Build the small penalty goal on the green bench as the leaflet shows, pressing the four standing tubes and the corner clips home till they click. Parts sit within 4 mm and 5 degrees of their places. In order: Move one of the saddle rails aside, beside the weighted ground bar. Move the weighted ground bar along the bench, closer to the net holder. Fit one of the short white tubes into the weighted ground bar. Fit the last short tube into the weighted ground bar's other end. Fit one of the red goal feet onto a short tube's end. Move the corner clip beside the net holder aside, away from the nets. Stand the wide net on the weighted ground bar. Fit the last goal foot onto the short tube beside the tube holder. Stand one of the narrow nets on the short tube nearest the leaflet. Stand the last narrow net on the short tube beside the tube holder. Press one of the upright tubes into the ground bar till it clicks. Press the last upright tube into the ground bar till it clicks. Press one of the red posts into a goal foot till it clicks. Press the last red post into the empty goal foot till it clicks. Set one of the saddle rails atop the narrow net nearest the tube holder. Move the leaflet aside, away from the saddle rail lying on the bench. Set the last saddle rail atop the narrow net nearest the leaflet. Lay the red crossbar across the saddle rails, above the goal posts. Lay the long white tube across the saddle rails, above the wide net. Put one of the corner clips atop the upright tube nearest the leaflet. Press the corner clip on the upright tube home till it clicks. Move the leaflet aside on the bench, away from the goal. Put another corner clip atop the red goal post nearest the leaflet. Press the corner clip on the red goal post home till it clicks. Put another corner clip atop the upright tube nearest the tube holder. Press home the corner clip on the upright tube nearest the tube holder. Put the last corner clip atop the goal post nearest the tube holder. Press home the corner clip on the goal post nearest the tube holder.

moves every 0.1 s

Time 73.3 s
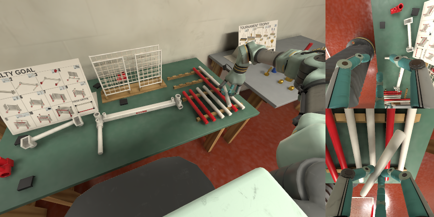C548 R593628393500600500599500487012t500478646i506508642m495508643e607551326 L389556288500600500425500566052t500534647i529483647m471483647e363526229 E478548

R460505475500491500500
R449507469500488500500
R441509464500486500500
R438510462500486500500
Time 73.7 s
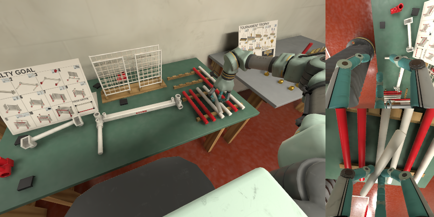C548 R575631382500600501600500502012t500478646i506508642m495508643e609551324 L389556288500600500425500566052t500534647i529483647m471483647e363526229 E478548

R437510461500486500500
R438510462500486501500
R440509464499486501500
R443510465499487501500
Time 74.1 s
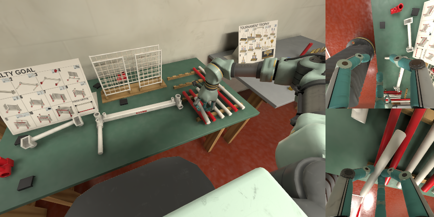C548 R553635369500600500598500519012t500478646i506508642m495508643e606552327 L389556288501600500425500566052t500534647i529483647m471483647e363526229 E478548

R447513468499488500500e475504518
R454517471500490500500e473506518
R470522480500493500500
R485525489
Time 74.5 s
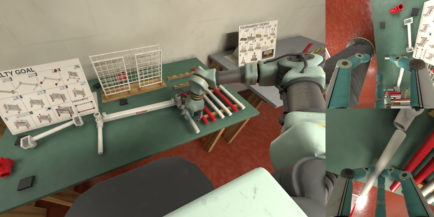C548 R539642361501600500595499530012t500478646i506508642m495508643e598554332 L389556288501600500425500566052t500534647i529483647m471483647e363526229 E478548

R496518496
hold
R501501499
hold
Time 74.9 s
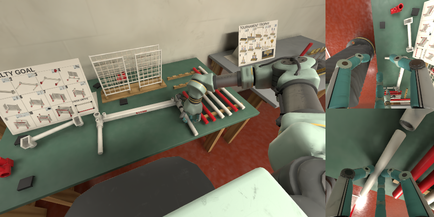C548 R538646360500600500595500530012t500478646i506508642m495508643e596557333 L389556288501600500425500566052t500534647i529483647m471483647e363526229 E478548

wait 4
R501499500
hold
hold
hold
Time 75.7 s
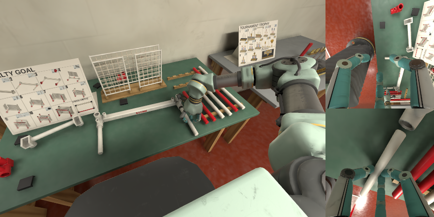C548 R538646360500600500595500530012t500478646i506508642m495508643e596557333 L389556288501600500425500566052t500534647i529483647m471483647e363526229 E478548

R499500502500501500500
R498501505500502500500
R497501507
R498500507
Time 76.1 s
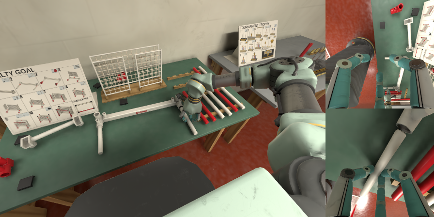C548 R538646362500600500596500529012t500478646i506508642m495508643e595557334 L389556288501600500425500566052t500534647i529483647m471483647e363526229 E478548

R498499507
R498498506
hold
hold
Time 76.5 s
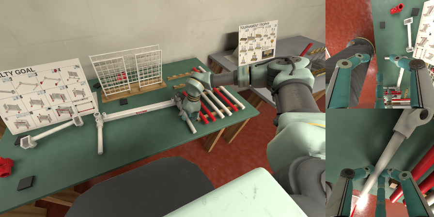C548 R537646364500600500596500529012t500478646i506508642m495508643e594558334 L389556288501600500425500566052t500534647i529483647m471483647e363526229 E478548

R500499500
hold
hold
R499498504
R497498509
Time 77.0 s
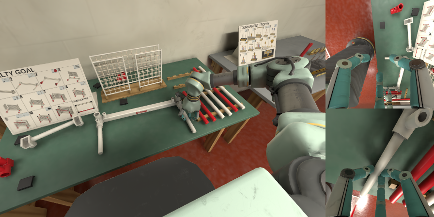C548 R537646365500600500596500529012t500478646i506508642m495508643e593558335 L389556288501600500425500566052t500534647i529483647m471483647e363526229 E478548

R496498512
R495499513
R496499513
R496499512
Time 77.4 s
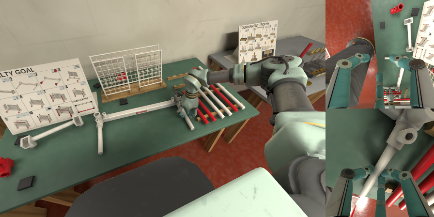C548 R535646370500600500596500529012t500478646i506508642m495508643e590558336 L389556288501600500425500566052t500534647i529483647m471483647e363526229 E478548

R498499508
hold
hold
hold
E503500
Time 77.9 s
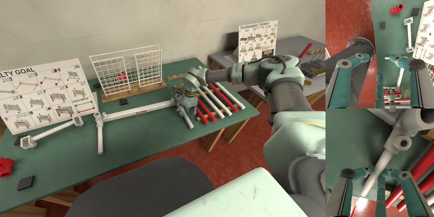C548 R535646372500600500596500529012t500478646i506508642m495508643e589558337 L389556288501600500425500566052t500534647i529483647m471483647e363526229 E478548

E519501
E548502
E578503
E595504
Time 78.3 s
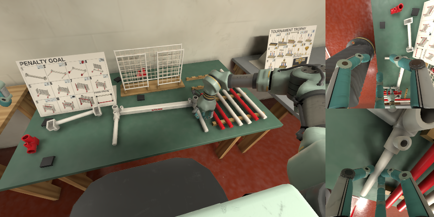C548 R562646362500600500600500509012t500478646i506508642m495508643e608558317 L403556309501600500440500580052t500534647i529483647m471483647e366526257 E490548

E589503
E561502
Ri486487488
Ri487487488m515487487
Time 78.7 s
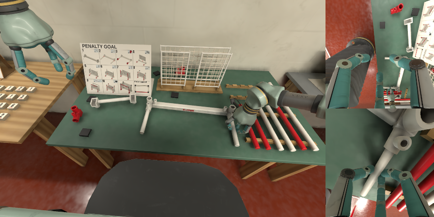C549 R594646342500600500599500483012t500478646i506508642m495508643e627558287 L427556332501600500462500593052t500534647i529483647m471483647e377526291 E504549

Ri486487488m514486487
hold
Rm513486487
Ri487487488
Rm513487488 L499500499500499500500t500497500i498502500m503502500
Rt500516493i494491493m507491492 L494508504500493500500t500494498i493504498m506504498
Rt500504498i508499501m492499500 L488518510500485500500t500497500i498502500m502501500
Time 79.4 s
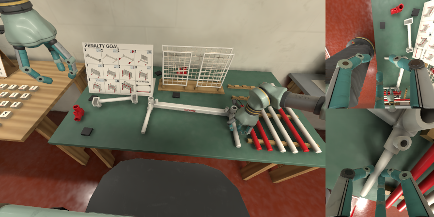C549 R595646341500600500598500482012t500478646i506508642m495508642e627558286 L427557333500600500461500592047t500532646i527484647m473484646e377526292 E505549

Rt500496500i519506504m480506504 L479532518500474500500t500494499i493504498m507504498
R500497500t500494501i521507505m478507505 L471544524500465500500t500501501i502499501m499499501
R500487499t500494501i520507505m480506505 L465552529500458500500
R499473499500501500500t500497501i508503502m491503502 L463556530500455501500
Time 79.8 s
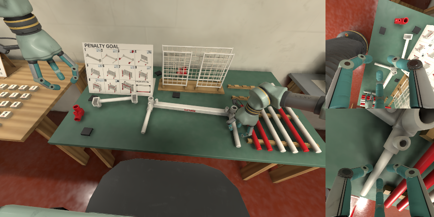C549 R595645342500600500598500482042t500472646i526514646m474514646e628557286 L418571341501600499430501571043t500530647i525485646m475485646e374536291 E505549

R499455495500509500500i501500500m499500500 L463556531500454501500
R498441489500519500500t500501500i497499500m503499500 L463557531501454501500
R498431484500529500500 L463556531501454501500
R497427480500536500500i498500500m502500500 L463555530501455501500
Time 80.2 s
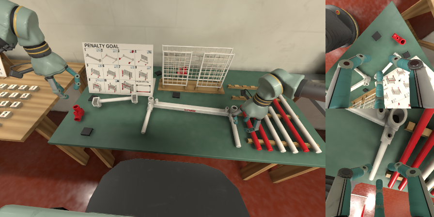C549 R595627339500600500593500464043t500472647i526514647m474514647e631548281 L405591352500600499403500522045t500531647i527485647m474485647e373548292 E505549

R497426478500540500500 L465554529501456500500
R497425477500542500500i499500500m501500500 L466552529501458500500
R497425477499542500500i499500500m501500500 L467551529501459501500
R497424477499542500500 L469548528501461501500
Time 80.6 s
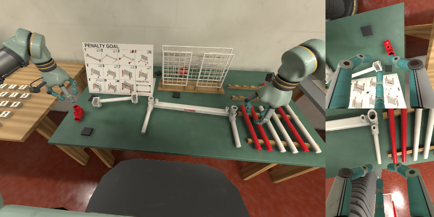C549 R594601331500600501565501424041t500472647i525514647m475514647e635538273 L392611363500600499404500470045t500531647i527485647m474485647e375558295 E505549

R496425477499542500500 L473542524501465501500
R496425477500542500500m501500500 L479533519501472500500
R497426477499542500500e496466489 L487520511501483500500
R497428478499540500500
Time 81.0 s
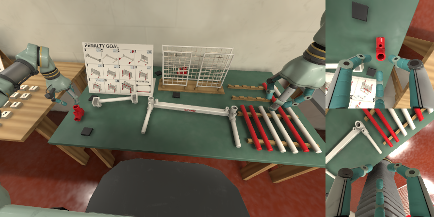C549 R592575324501600501519501402041t500472647i525514647m476514647e635528268 L384624370501600499421500438045t500531647i527485647m474485647e381565300 E505549

R497437481499534500500 L499500500501498501500
R497451485500527500500
R499470491500516500500
R500486496500508500500
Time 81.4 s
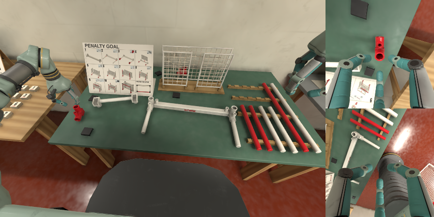C549 R591557318501600501483501401040t500472647i525514647m476514647e633519265 L383625371500600500423500437045t500531647i527485647m474485647e381566300 E505549

hold
hold
hold
hold
hold
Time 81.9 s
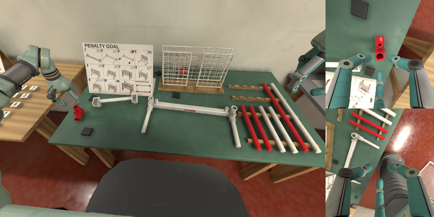C549 R591556318501600500481500402040t500472647i525514647m476514647e633518265 L384625371500600500422500437045t500531647i527485647m474485647e381566300 E505549

L501498499
R500500498
hold
L501498499
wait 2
L500507499
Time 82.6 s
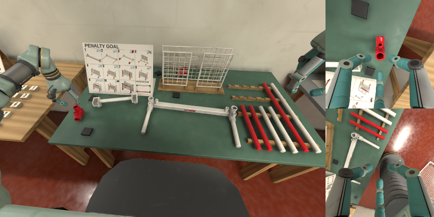C549 R591556318501600500482500402040t500472647i525514647m476514647e633518265 L384624371500600500422500437045t500531647i527485647m474485647e381565300 E505549

L500516499500501500500
L500525499
L500528499
L499526499
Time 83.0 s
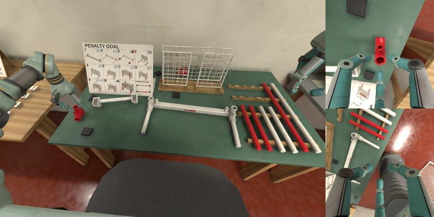C549 R591556318501600500482500402040t500472647i525514647m476514647e633518265 L384632371500600500422500438045t500531647i527485647m474485647e382569300 E505549

L499521499
L500513499
hold
hold
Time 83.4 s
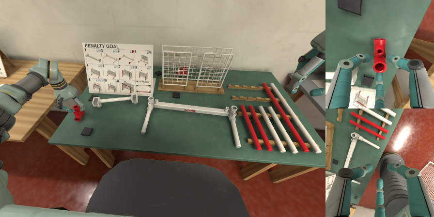C549 R591556318501600500482500402040t500472647i525514647m476514647e633518265 L383638371500600500422500438045t500531647i527485647m474485647e383572300 E505549

hold
Lt500495500i496502500m504502500
Li495503500m504503500
Lt500495500i495503500m504503500
Lt500495500i495503500m504503500
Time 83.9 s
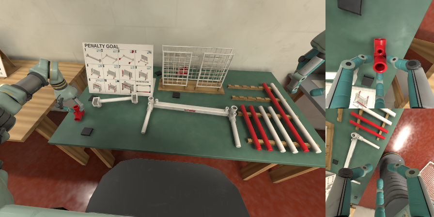C549 R591556318501600500482500402040t500472647i525514647m476514647e633518265 L383638371500600500422500438036t500526647i523487647m477487647e383572300 E505549

Lt500495500i495503500m504502500
Lt500495500i495503500m505502500
Lt500495500i495503500m505502500
Lt500498499i497501499m502501499
